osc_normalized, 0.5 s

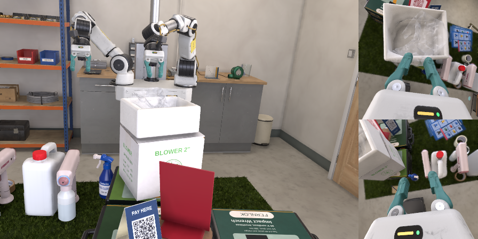R 481 -349 524, 67 1 -74, 1 -100 0, 40. L 589 -71 530, 68 1 -74, 2 -100 0, 24. Camera 1711 -224 705, -93 22 -30, 20 98 8

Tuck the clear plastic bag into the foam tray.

[0.004, 0.000, -0.002, 0.000, 0.000, 0.000, -0.12, -0.062, -0.004, 0.019, 0.000, 0.000, 0.000, 0.35]
